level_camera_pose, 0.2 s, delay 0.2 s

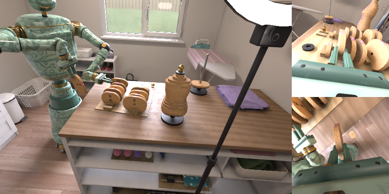R -471 448 948, 22 98 3, -51 14 -85, 15. L -253 557 1099, 97 14 -18, -18 -1 -98, 15. Base. Camera 1443, 2 53 85, 100 -5 0
R382612487522598503449514415015 L437639525597514482482499402015 B500500500

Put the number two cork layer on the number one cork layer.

R382612487522598503449514415000 L427626527593530478476502403000
